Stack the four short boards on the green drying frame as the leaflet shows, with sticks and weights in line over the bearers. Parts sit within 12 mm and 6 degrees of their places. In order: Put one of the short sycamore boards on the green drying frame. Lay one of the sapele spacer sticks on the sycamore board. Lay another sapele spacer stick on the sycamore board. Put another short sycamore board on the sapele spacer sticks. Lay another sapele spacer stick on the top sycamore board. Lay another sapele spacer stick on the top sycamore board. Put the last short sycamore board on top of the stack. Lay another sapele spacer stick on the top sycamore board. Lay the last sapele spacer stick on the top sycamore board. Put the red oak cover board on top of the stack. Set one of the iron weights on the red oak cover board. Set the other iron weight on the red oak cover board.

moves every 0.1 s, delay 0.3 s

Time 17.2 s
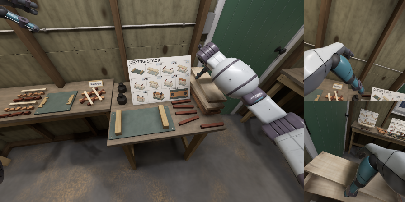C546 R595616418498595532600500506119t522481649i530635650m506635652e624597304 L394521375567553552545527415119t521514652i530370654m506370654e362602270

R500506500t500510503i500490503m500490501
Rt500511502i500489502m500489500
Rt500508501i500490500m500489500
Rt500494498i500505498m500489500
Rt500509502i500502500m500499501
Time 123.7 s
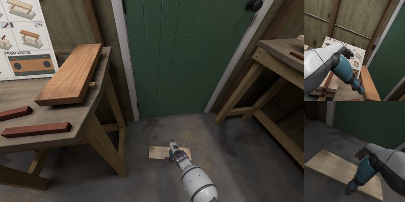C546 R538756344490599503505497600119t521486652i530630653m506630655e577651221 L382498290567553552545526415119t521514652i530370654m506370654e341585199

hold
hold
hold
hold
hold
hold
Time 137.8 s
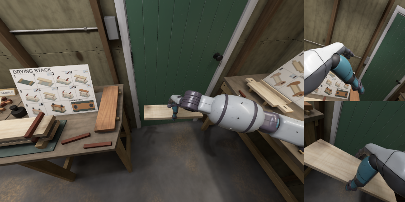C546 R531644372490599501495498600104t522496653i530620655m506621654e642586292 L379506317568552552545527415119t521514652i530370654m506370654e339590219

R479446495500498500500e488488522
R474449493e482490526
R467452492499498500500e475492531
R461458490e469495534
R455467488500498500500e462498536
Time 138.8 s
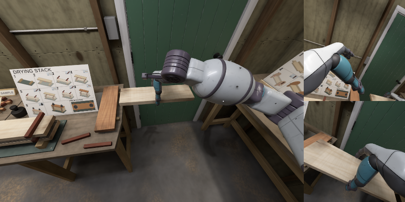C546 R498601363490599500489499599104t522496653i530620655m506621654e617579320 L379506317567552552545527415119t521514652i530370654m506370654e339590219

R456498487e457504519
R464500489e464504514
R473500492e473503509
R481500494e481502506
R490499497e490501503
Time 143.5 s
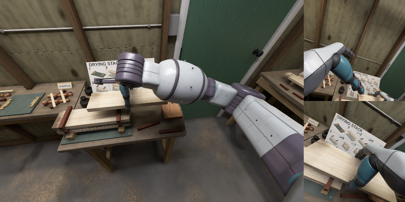C546 R469600354490600500487499599104t522496653i530620655m506621655e586582332 L379506317567552552545527415119t521514652i530370654m506370654e338590218

B497530500
B497528500
B497526500
B498525500
B498523500
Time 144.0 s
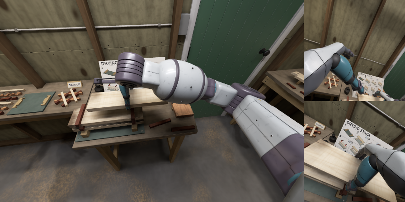C546 R469600354490600500487499599104t522496653i530620655m506621655e586582333 L379506317567552552545527415119t521514652i530370654m506370654e338590219

B498520500
B498518500
B498515500
B499513500
B499511500
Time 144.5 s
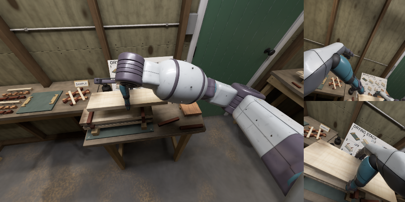C546 R469600354490600500487499599104t522496653i530620655m506621655e587582333 L379506317568552552545527415119t521514652i530370654m506370654e339590219

B499508500
B499505500
B500503500
hold
hold
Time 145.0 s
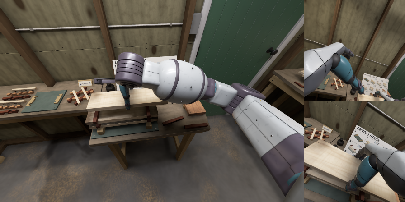C546 R469600354490600500487499599104t522496653i530620655m506621655e588582333 L379506317568552552545527415119t521514652i530370654m506370654e340590219

hold
hold
hold
R494503498
R488508498
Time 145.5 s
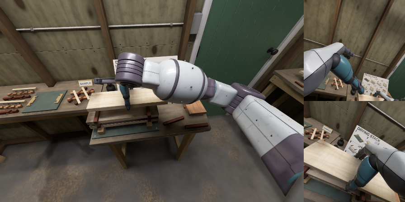C546 R469600354490600500487499599104t522496653i530620655m506621655e588582333 L379506317567552552545527415119t521514652i530370654m506370654e340590219

R484512497500499500500
R484513498
R485515498
R488516497500500501500
R492516497
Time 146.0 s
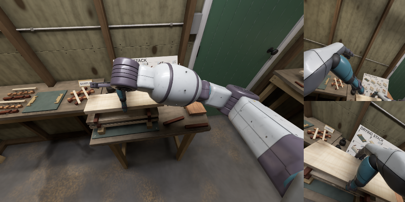C546 R463605353490600500487499599104t522496653i530620655m506621655e583585333 L379506317567552552545527415119t521514652i530370654m506370654e340590219

R496515499e501506497
R499511500e503503498
R501507500e503502498
R500503499500499500500e502502499
R500501500e501501500
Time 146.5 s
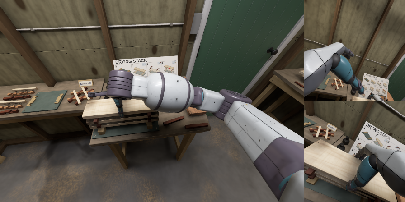C546 R459614353489599500487499599104t522496653i530620655m506621655e580590332 L379506317567552552545527415119t521514652i530370654m506370654e340590219

R500501500e501501500
hold
R500503500t500526502i499481502m501491501
R500502500t500509501i500494501m500497500
Rt500499500i500501500m500501500
hold
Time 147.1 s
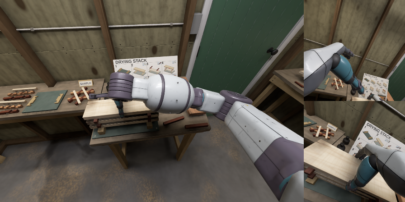C546 R459614353489599500486498599104t522496653i530620655m506620655e581590332 L379506317567552552545527415119t521514652i530370654m506370654e340590219

R500501500m500501500
Rt500500501i500500501m500501500
Rt500498500i500502500m500503500
Rt500496500i500505500m500505500
Rt500496499i500505499
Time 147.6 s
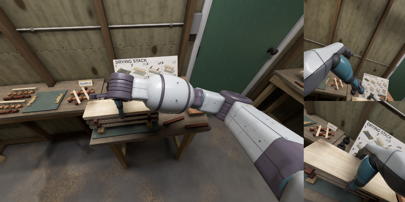C546 R459615353489599500486499599110t522492653i530623655m506623654e581590331 L379506317567552552545527415119t521514652i530370654m506370654e340590219

Ri500503500m500502500
Rt500501500i500499500m500499500
R500491500t500498500i500501500m500502500
R501480500t500503501i500501500m500499500
R511473498t500507501m500496500e507485505
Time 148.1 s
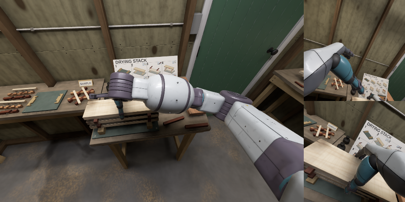C546 R459615353489599500486499599118t522489652i530627654m506627654e581590331 L379506317567552552545527415119t521514652i530370654m506370654e340590219

R527471497500499498500t500511501m500492500
R542474497500498496500t499512500m500490500
R552482496500496494500t499510500m500489500
R556489497501495493500t500510500m500489500e550482487
R556493498501495493500t500510500m500489500e552481484
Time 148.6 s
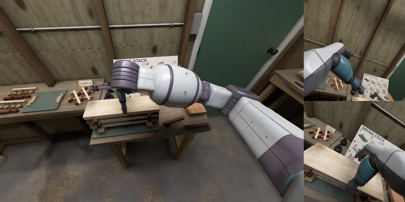C546 R469602352492600500484499599104t522499654i530628654m506620654e588583332 L379506317568552552545527415119t521514652i530370654m506370654e340590219

R556497499501495493500t500511500m500490500e552483479
R556502499500495492500t500511500m500489500e552487475
R555507500501494492500t500509500m500489500e551488470
R554515500501494492500t500508500m500489500e550491466
R550524501501495493500t500507500m500489500e546494464
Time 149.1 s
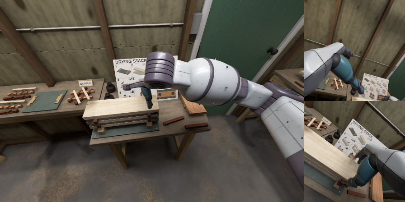C546 R499599351504600503475498597079t521516654i530628654m506602655e616575323 L379506317568552552545527415119t521514652i530370654m506370654e340591219

R545531502501495493500t500507500m500495500
R538539503502495493500t500507500m500495500
R531546502502495493500t500500499i500494501m500498499
R522549501502496494500t500496500i500498501m500499500e516509477
R514548501502496495500t500499500i500497500m500499500e509510484
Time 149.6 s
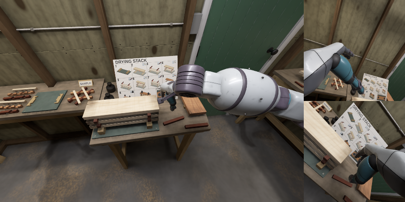C546 R525613352517598507465500594061t521527654i530628654m506589655e638573304 L379506317568552552545527415119t521514652i530370654m506370654e339590219

R508540501i500496499e503511489
R504531500501499498500i500492500e501511493
R501517501t500502500i500491500
R500507500t500502500i500490500
Rt500502500i500489500
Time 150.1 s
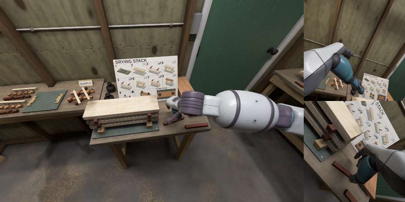C546 R532635352524596510460500591056t521526653i530619655m506587654e643578296 L379506317567552552545527415119t521514652i530370654m506370654e340590219

Rt500502500i500490500
Rt500502500i500490500
Ri500489500
Ri500489500
Ri500489500
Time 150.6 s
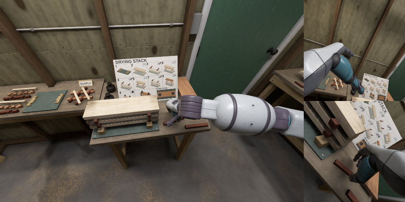C546 R532637353525596511460500591046t521529653i530603655m506587654e643579296 L379506317567552552545527415119t521514652i530370654m506370654e340590219

Rt500503499i500498500m500499500
Rt500499500i500499500m500500501
R499505500t500499500i500497500m500500501
R497511499500499501500t500503499i500496499m500499499
R497516499t500499500i500496500m500500499
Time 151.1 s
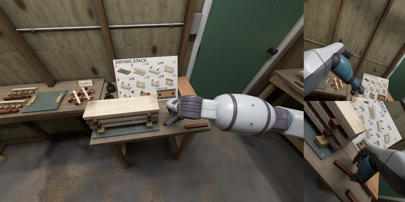C546 R532637353525596511460500591038t521531653i530592655m506586655e643579296 L379506317567552552545527415119t521514652i530370654m506370654e340590219

R498517499t500499500i500499500m500498500
R499516499t500502500i500497500m500496500
R500512500i500495500
R500508500t500504500m500495500
Ri500496500m500495500
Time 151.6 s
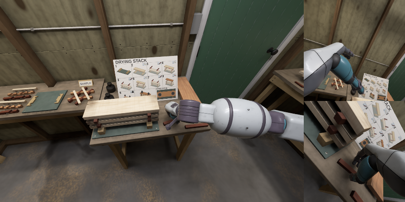C546 R531644352524597511459500591035t521531653i530587655m506584654e642583295 L379506317567552552545527415119t521514652i530370654m506370654e340590219

Rt500503500i500495500
Rt500503500i500495500m500495500
Rt500503500i500495500m500495500
Rt500503500i500495500m500495500
Rt500503500i500494500m500495500
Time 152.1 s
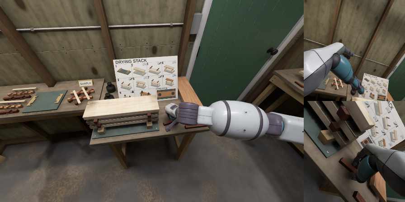C546 R531646352523597511459499591023t522536653i530580655m506577654e642584294 L379506317567552552545527415119t521514652i530370654m506370654e340590219

Rt500504500i500494500m500499500
Rt500499500i500494500m500501500
R501501500t500501499i500498499m500498499
Rt500506499i500495498m500496499
Rt501512497i500494497m500495498
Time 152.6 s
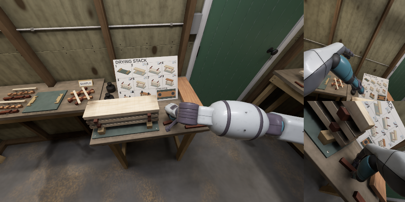C546 R531646352523597511459499591016t522538653i529574656m506573655e642584294 L379506317567552552545527415119t521514652i530370654m506370654e340590219

Rt501513497i500493498
Ri500493498
R500500500m500496499
R500491500
R500479500e502489505
R500464500e502483507
R499455500t500508498i500495498e502481508
